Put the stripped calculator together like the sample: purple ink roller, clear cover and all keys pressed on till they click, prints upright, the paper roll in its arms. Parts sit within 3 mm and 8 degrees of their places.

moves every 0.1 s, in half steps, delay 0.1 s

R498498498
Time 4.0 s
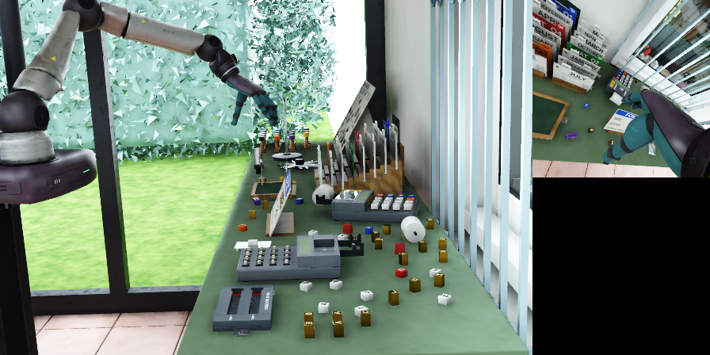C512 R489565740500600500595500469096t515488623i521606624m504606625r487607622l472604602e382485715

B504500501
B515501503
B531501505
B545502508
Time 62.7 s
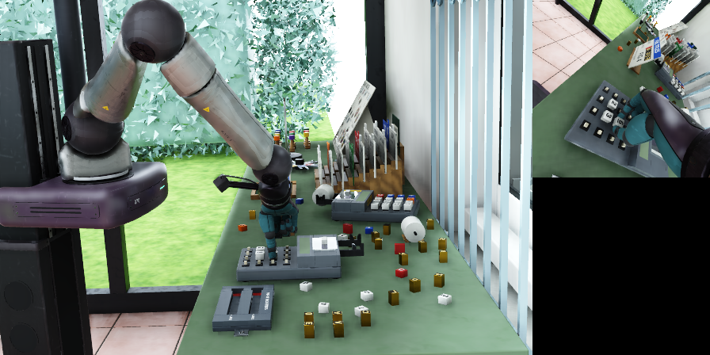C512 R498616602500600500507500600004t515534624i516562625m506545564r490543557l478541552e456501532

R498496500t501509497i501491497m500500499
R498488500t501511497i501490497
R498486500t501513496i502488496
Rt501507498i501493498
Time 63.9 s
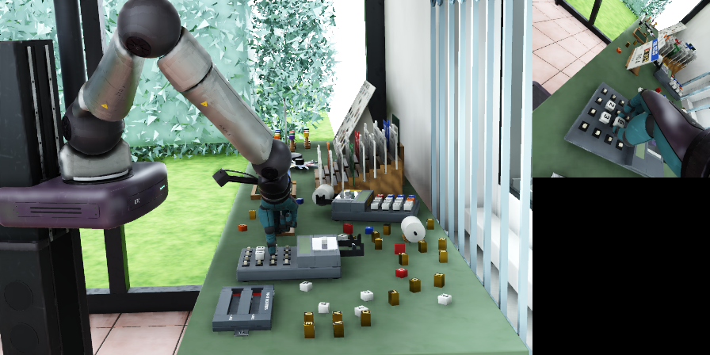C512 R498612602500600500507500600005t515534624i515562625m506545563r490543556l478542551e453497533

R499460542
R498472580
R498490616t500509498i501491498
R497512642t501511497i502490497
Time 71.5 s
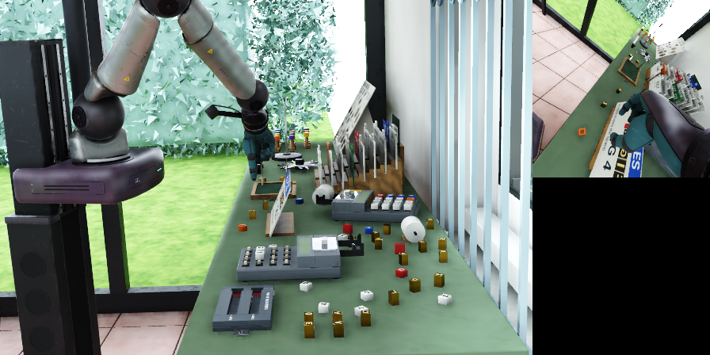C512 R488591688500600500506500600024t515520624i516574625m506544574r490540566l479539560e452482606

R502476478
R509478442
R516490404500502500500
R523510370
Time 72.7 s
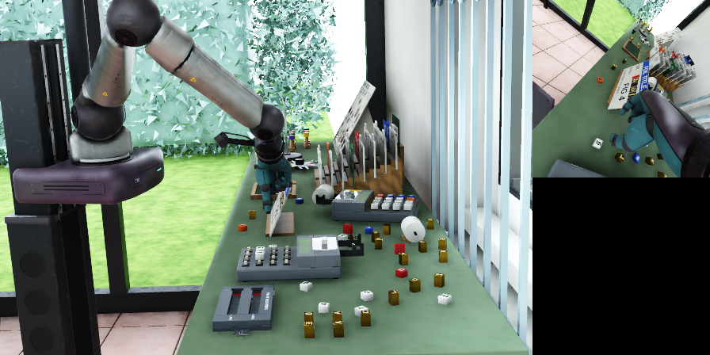C512 R497605642500600501509499600025t515519624i515575625m506544574r490540566l479539560e440499579

R502568480
R500540492
hold
R498506500
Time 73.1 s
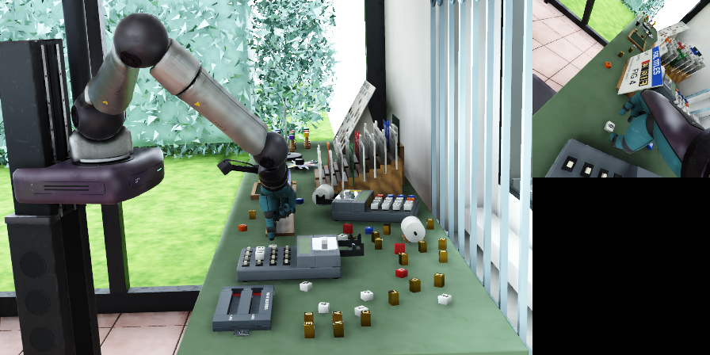C512 R498615638500600500509500600025t515519624i515575625m506544574r490540566l479539560e443504577

hold
hold
R498514502t500505500i500495500
R498526502
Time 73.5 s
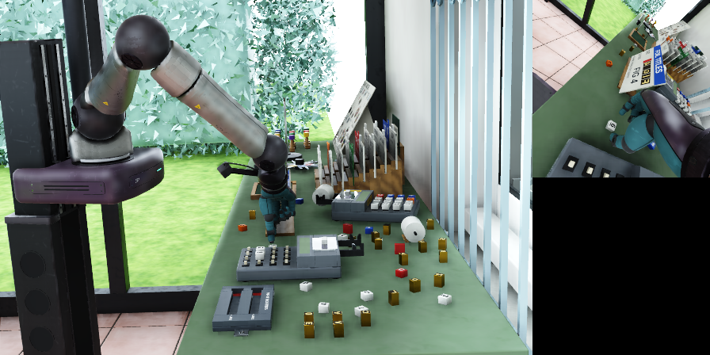C512 R498617638500600500509500600024t515520624i515574625m506544574r490540566l479539560e444505577

R498536502i500495500
R498534500t500504500i500495500
R498522500i500495500
R498512500t500504500i500495500
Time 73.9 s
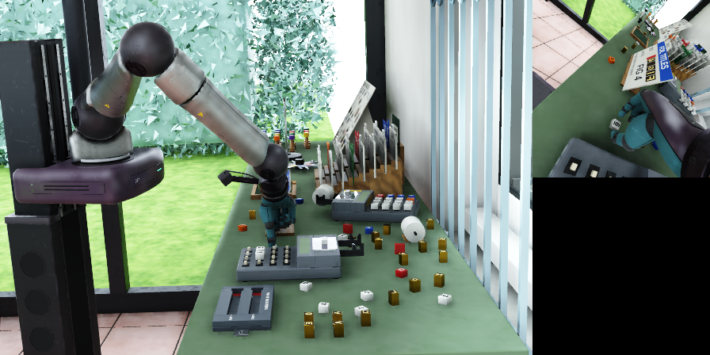C512 R498621638500600500509500600016t515525624i515568626m506544574r490540566l479539560e445508576

Rt500504500i500494500
Rt500504500i500494500
Rt500504500i501494500
Rt500504500i501494500
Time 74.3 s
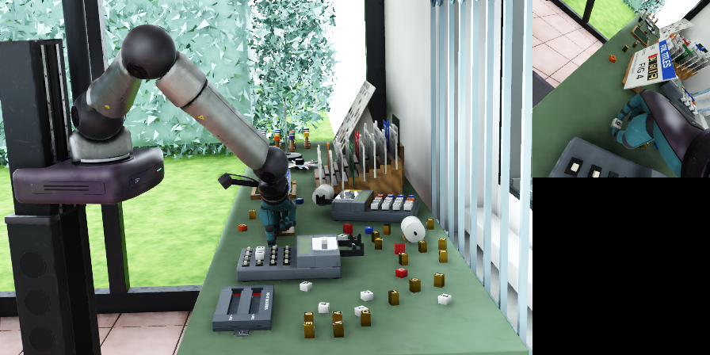C512 R498623638500600500509500600008t515530624i515561626m506544574r490540566l479539560e446509576

Rt500501500i500498500
Rt501505499i501494498m500500499r500500499l500500499
Rt501509497i502490496m500500497r500500497l500500497
Rt501511497i502489496
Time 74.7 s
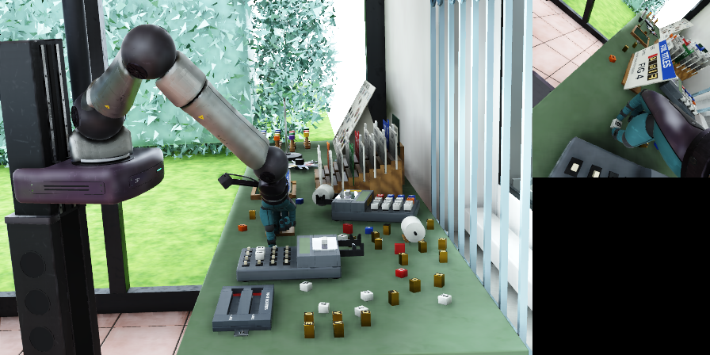C512 R498622638500600500509500600006t515530625i516559626m506544574r490540565l479539559e446509576

R498498500m500500497r500500497l501500497
R498484498t501512497i501489497m500500497r500500497l501501497
R498464490m500500497
R499440458500498500500m500500497r500500497l500500498
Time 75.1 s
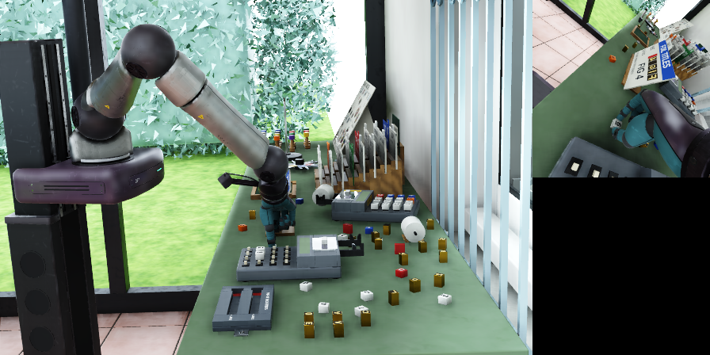C512 R498621638500600500509500600005t515531624i516559626m507544569r490540561l479540555e445508576

R500424422i502488496m500500497r500500497l500500498
R500422382500496500500
R499430356500494500500m500500497r500501498l500501498
R499450350
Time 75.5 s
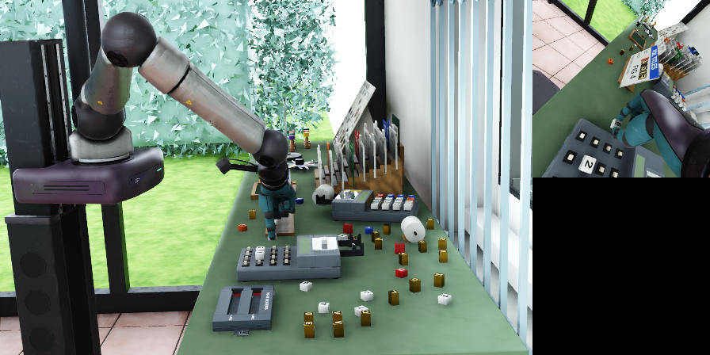C512 R498610623500600500508500600006t515531624i516559626m507544566r490540558l479540553e435503574

R499470360500494500500m500500497r499501499
R498496396
R497514432m500501498r500501499l500501499
R499518468500498500500
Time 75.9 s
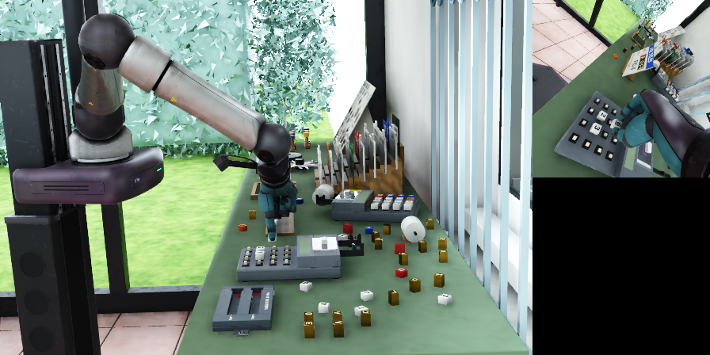C512 R498607605500600500505500600006t515531624i516559626m507544563r490541557l479541552e429505570

hold
Ri502489496r499501499
R498500500
hold
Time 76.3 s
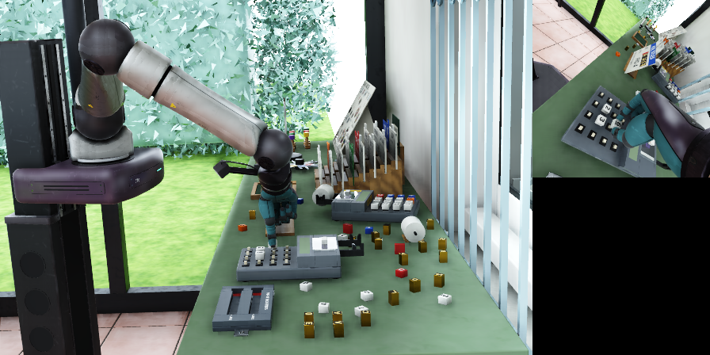C512 R498609603500600500504500600006t515531624i516558626m507545563r490542556l478541551e429506570

hold
R498510502500502500500t502517495i503485494r500501500
R498522502500504500500i503484494
R498528504t502518494
R500528502500504500500
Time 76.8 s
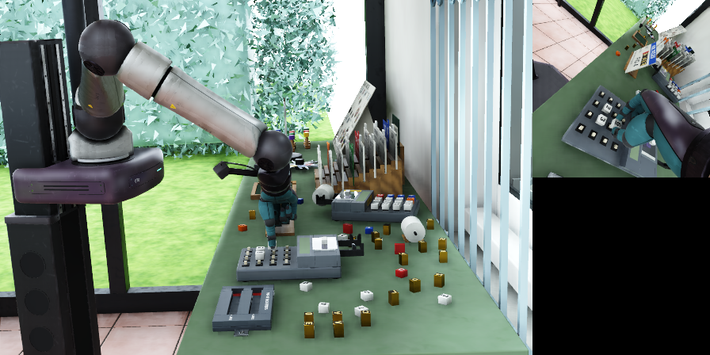C512 R498610603500600500505500600006t515531624i517558626m507545563r490543556l478542551e429507569

R500526502
R500524502
R498522502
R498518502
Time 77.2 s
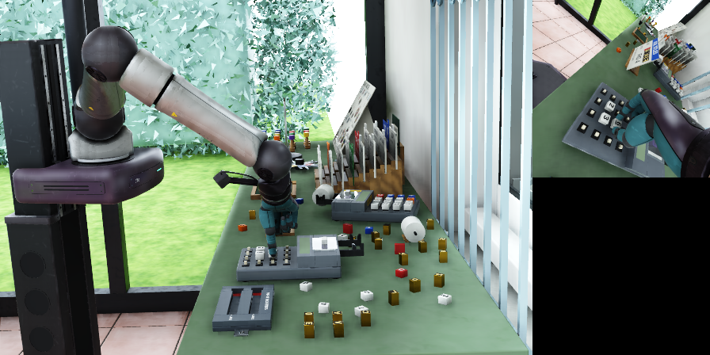C512 R498615603500600500507500600005t515532624i517559626m507545563r490543556l478542551e430510568

hold
Rt503517495i501483494
R498504502
R498496502
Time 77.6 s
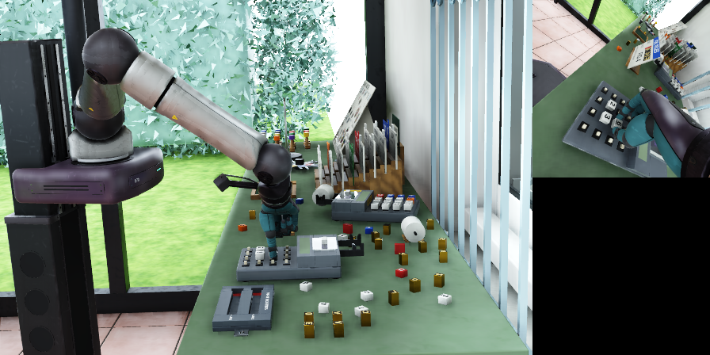C512 R498615603500600500507500600005t515531624i517558626m507545563r490543556l478542551e431510568

R498494500
hold
R498496500
hold
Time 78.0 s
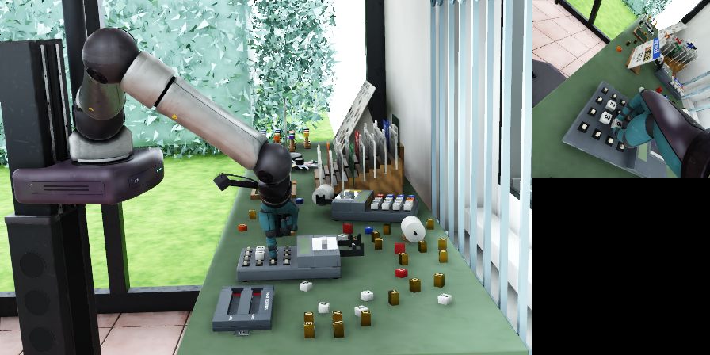C512 R498615603500600500507500600005t515531624i516559626m507545563r490543556l478542551e430510568

Rt505517494
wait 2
R498490502t502509498i501491497
R498484502t499500500i500499500
R498478502t500498500i500502500
R500472500t500496500i500504500
R506458492500506500500t500490500i499513499m500500502r500499502l500499501
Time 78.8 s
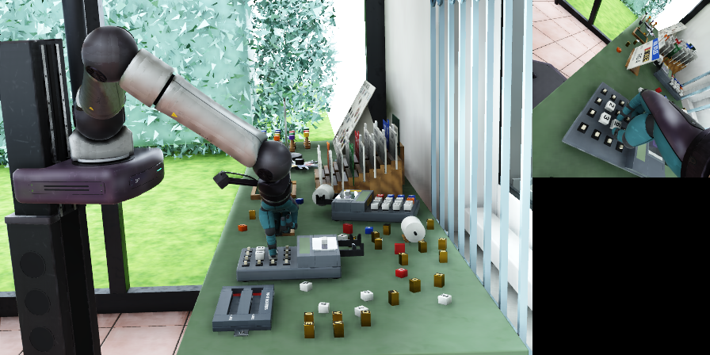C512 R498613603500600500507500600007t515530624i516560626m507545563r490543556l478542551e430508569

R518444480502514500500t500490500i499515499m500497504r500500504l501497503
R545442453504536500500i499511500m500500505r500499504l501498505
R572454423506556498500i500504500m500500506r500497504l500499503
R592476402510574496500m500500506r500498504l500500502
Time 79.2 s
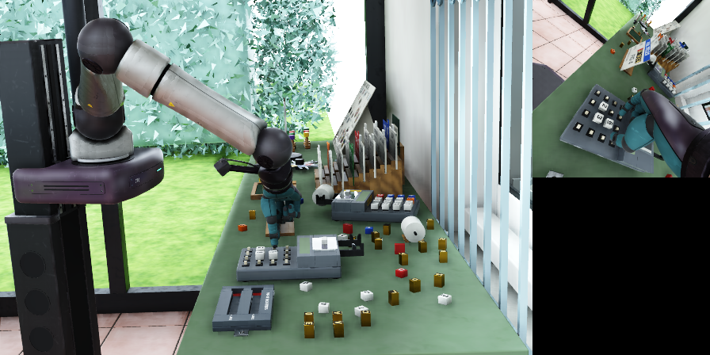C512 R502605599500600501517499599024t515520624i515575625m507544567r490542560l479539555e428505570

R602496390510580494500m499500505r500499505l500500502
R604512386510584494500m499500504
R606522386508584492500l501500502
R606528386508584492500l501500502
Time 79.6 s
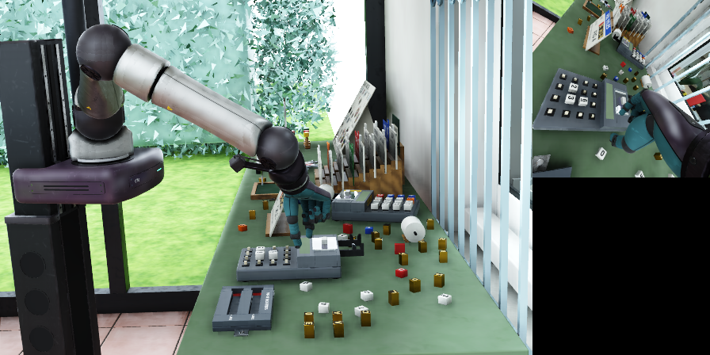C512 R518604583504600506555493583025t515519624i515574625m506544573r490540565l478539557e429511567

R604534388506584490500
R596540396506578490500l500500502
R584546410504570490500l500500501
R559546435502550492500
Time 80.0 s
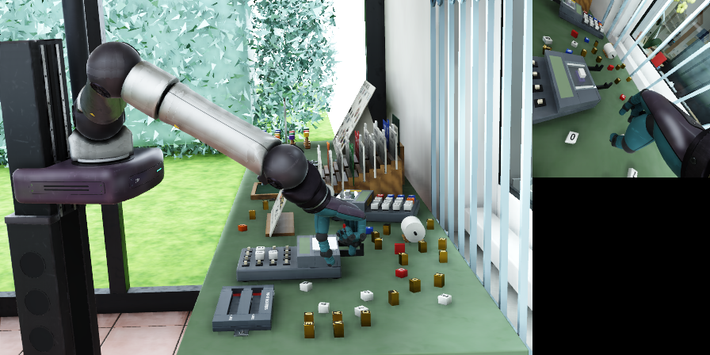C512 R534610566511599507585487552025t515519624i515575625m506544574r490540566l479539559e434519566

R537542461500532494500
R516530482
hold
hold
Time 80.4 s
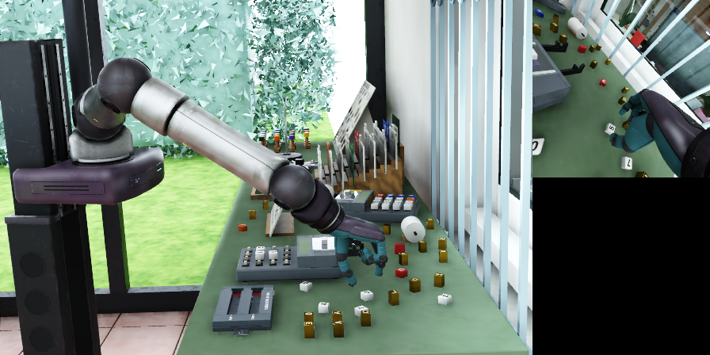C512 R540616559515599506592484535025t515519624i515575625m506544574r490540566l479539559e436524566

R500500500
hold
hold
R500514502t500505500i500495500
R500526502
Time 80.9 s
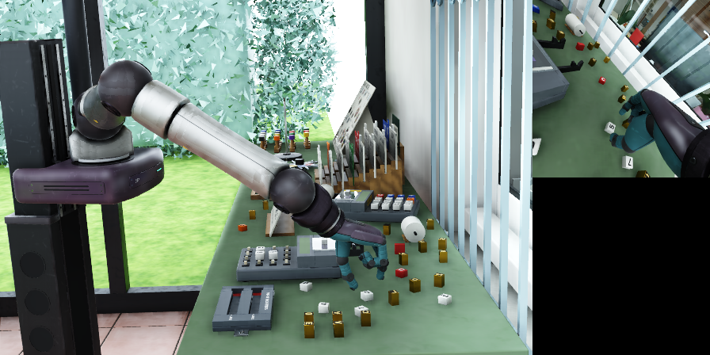C512 R541616558515599505592484535025t515519624i515575625m506544574r490540566l479539559e436524566

R498536502i500495500
R498534502t500504500i500495500
Ri500495500
R498512502t500504500i500495500
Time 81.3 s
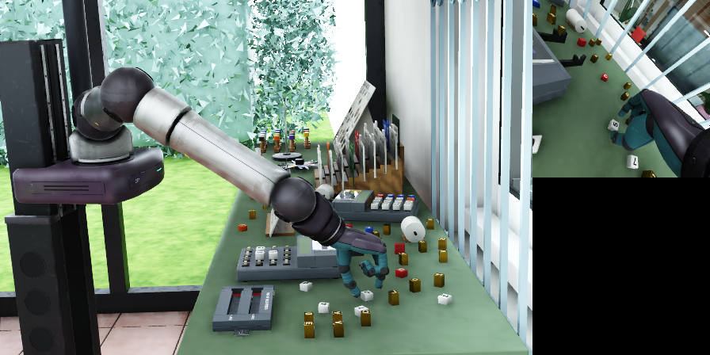C512 R541621558515599505592484535017t515524624i515569626m506544574r490540566l479539559e437528565

Rt500504500i500494500
Rt500504500i500494500
Rt500504500i500494500
R500498502t500504500i500494500
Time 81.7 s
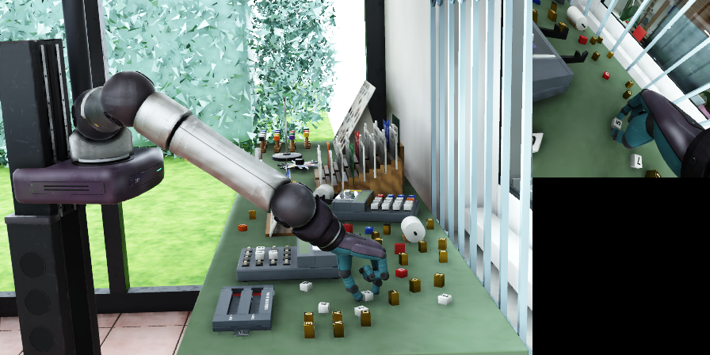C512 R541623558515599505592484535009t515529624i515563626m506544574r490540566l479539559e437529565

Rt501500500i500498499
Rt501504499i501494498m500500499
Rt501509497i502491496m500500497r500500497l501500498
Rt501512496i502490496
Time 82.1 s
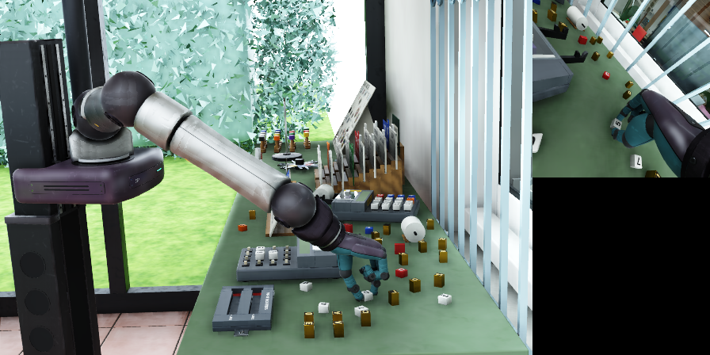C512 R541623558515599505592484535007t515529625i516559625m506544574r490540566l479539559e437529565

R498496502m500500497r500500497l501501497
R496482504500504500500i501490497m500500497r500500497l501500497
R492466510500508500500m500500497
R479446526500526500500m500500497r500500497l500500498
